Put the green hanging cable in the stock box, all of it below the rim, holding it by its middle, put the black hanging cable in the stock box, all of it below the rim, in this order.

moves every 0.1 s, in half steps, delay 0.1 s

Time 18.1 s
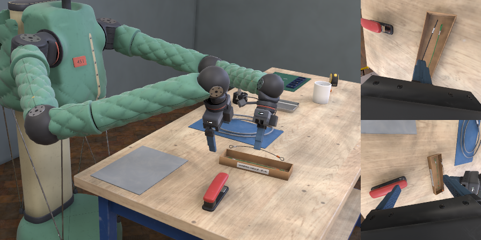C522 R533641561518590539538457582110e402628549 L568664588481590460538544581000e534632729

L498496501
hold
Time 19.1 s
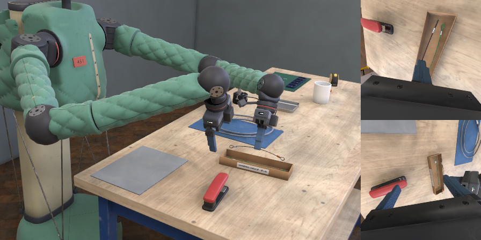C522 R533641561518590539538457582110e402628549 L568664588481590460538544581000e534632728

hold
hold
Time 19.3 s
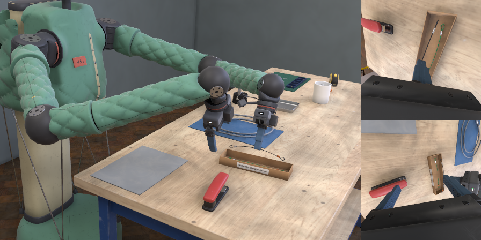C522 R533641561518590539538457582110e402628549 L568664588481590460538544581000e534632728

hold
hold
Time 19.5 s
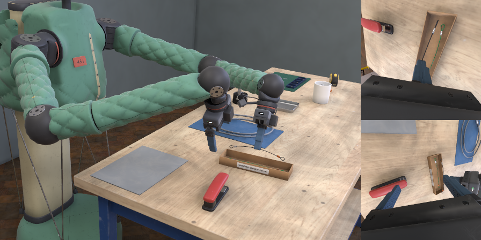C522 R533641561518590539538457582110e402628549 L568664588481590460538544581000e534632728

hold
hold
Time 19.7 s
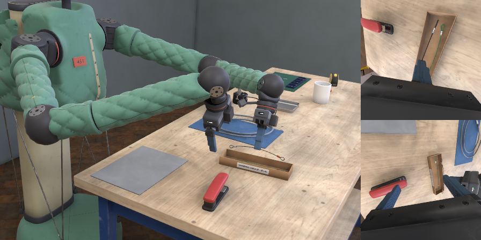C522 R533641561518590539538457582110e402628549 L568664588481590460538544581000e534632728

hold
hold
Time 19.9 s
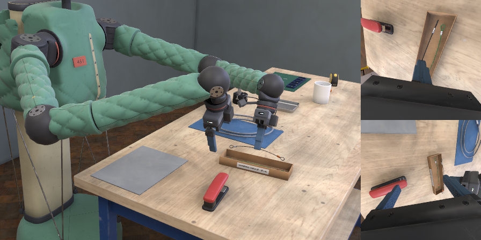C522 R533641561518590539538457582110e402628549 L568664588481590460538544581000e534632728

hold
hold
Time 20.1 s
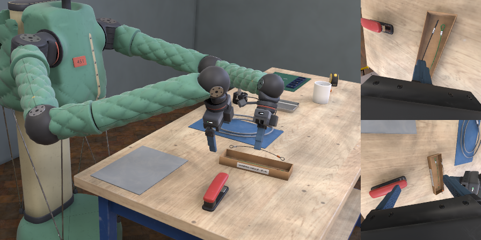C522 R533641561518590539538457582110e402628549 L568664588481590460538544581000e534632728

hold
hold
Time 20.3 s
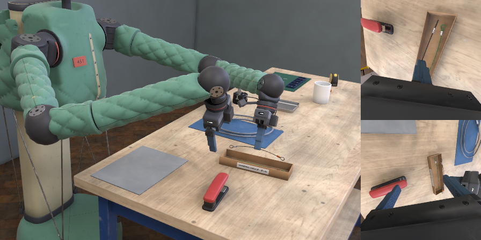C522 R533641561518590539538457582110e402628549 L568664588481590460538544581000e534632728

hold
hold
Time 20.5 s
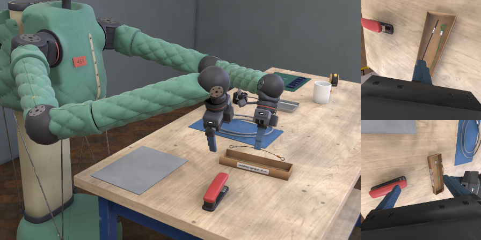C522 R533641561518590539538457582110e402628549 L568664588481590460538544581000e534632728

hold
hold
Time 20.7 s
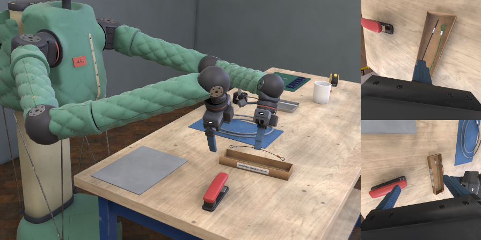C522 R533641561518590539538457582110e402628549 L568664588481590460538544581000e534632728

hold
L497514502500498500500
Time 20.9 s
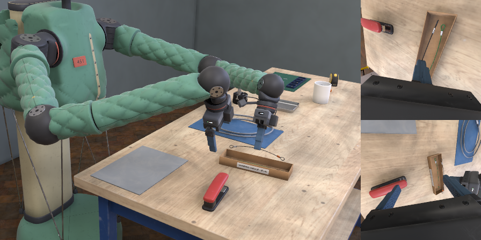C522 R533641561518590539538457582110e402628549 L568664588481590460538544581000e534632728

L496534501500496500500
L494552499500496500500
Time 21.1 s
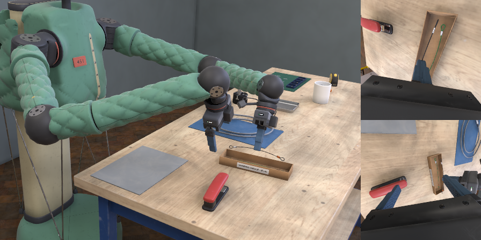C522 R533641561518590539538457582110e402628549 L568666588482590460538544581000e534632728

L496554498500496500500
L497544500
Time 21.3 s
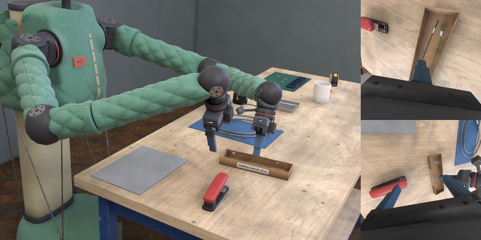C522 R533641561518590539538457582110e402628549 L567672587482590460537544582000e533635729

L498530501
hold
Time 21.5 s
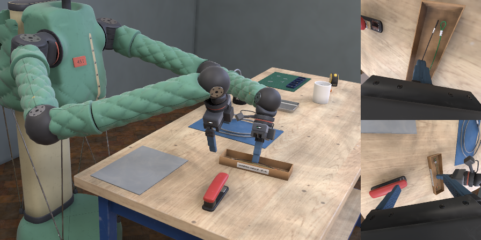C522 R533641561518590539538457582110e402628549 L567677587483590460536544582000e533638728

L497502502
hold
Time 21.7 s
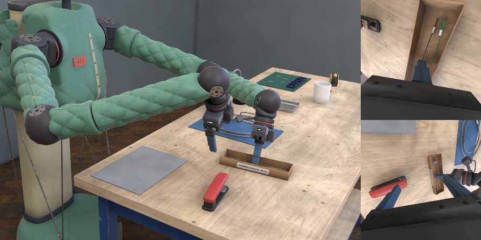C522 R533641561518590539538457582110e402628549 L567678587483590460536544582000e533639728

hold
hold
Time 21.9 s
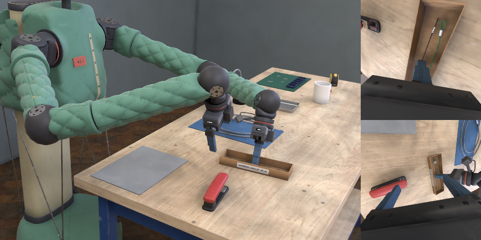C522 R533641561518590539538457582110e402628549 L567678587483590460536544582000e532639728

L500496503500500500512
hold
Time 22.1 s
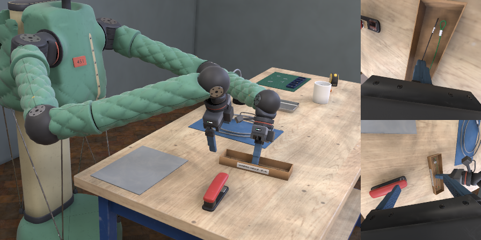C522 R533641561518590539538457582110e402628549 L567678587483590460536544582000e532639728

hold
hold
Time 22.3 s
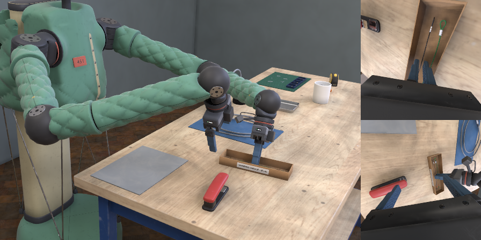C522 R533641561518590539538457582110e402628549 L567678587483590460536544582012e532639728

L498490504
L500474507
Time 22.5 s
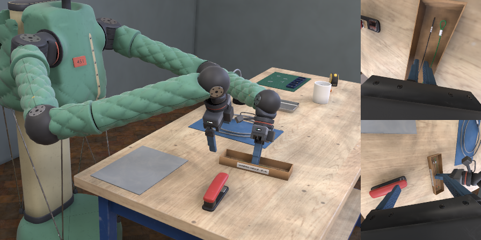C522 R533641561518590539538457582110e402628549 L567678587483590460536544582012e532639728

L503452513500500500518
L507428520e499478488
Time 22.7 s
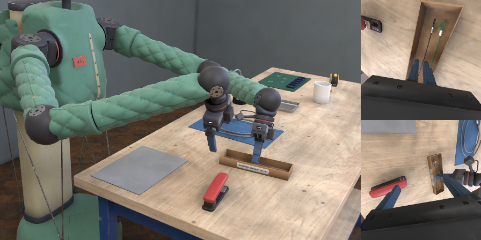C522 R533641561518590539538457582110e402628549 L567675587483590460536544582022e533638729

L509412526500500500540
L510402530500500500540
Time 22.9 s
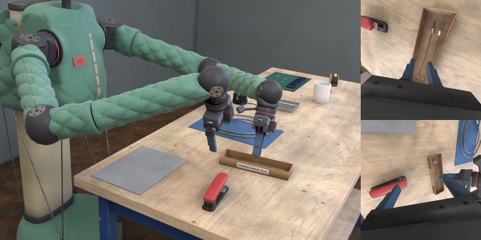C522 R533641561518590539538457582110e402628549 L568668589483590460536544582040e534635730

L511404531500500500540
L509410528500500500540
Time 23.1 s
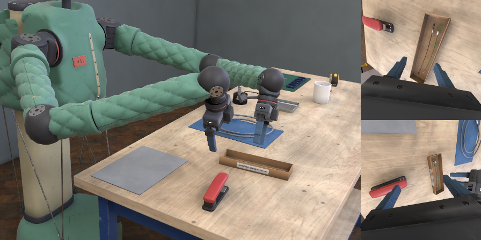C522 R533641561518590539538457582110e402628549 L569658592483590460536544582070e535631732

L508428524
L507442520
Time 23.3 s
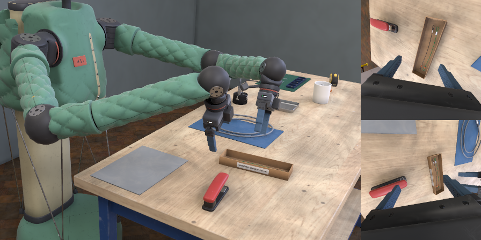C522 R533641561518590539538457582110e402628549 L570650595483590460536544582106e537627734

L504462515
L500480507
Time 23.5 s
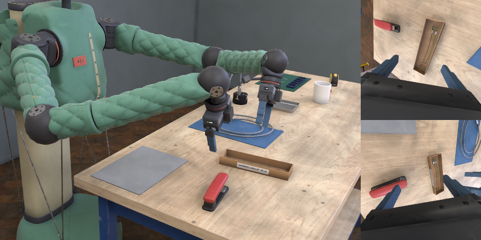C522 R533641561518590539538457582110e402628549 L571645596483590460536544583110e538624735

hold
hold
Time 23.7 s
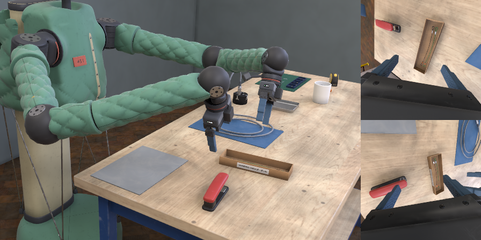C522 R533641561518590539538457582110e402628549 L571643597483590460536544583110e538623735

L498496504
hold
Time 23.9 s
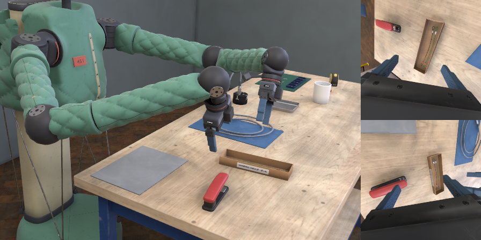C522 R533641561518590539538457582110e402628549 L571643597483590460536544583110e538623735

hold
hold
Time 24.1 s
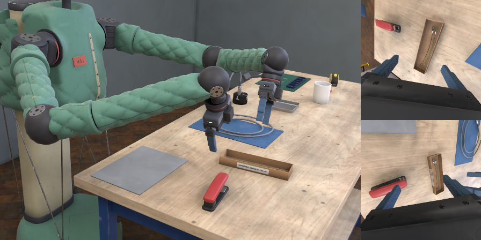C522 R533641561518590539538457582110e402628549 L571643597483590460536544583110e538623735

hold
hold
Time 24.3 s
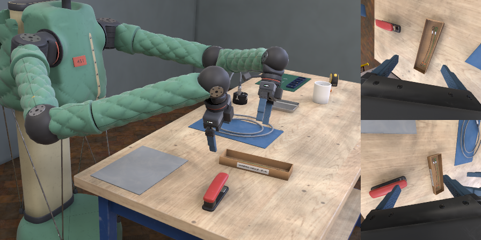C522 R533641561518590539538457582110e402628549 L571643597483590460536544583110e538623735

hold
hold
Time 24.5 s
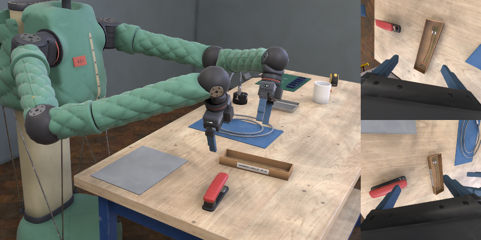C522 R533641561518590539538457582110e402628549 L571643597483590460536544583110e538623735

hold
hold
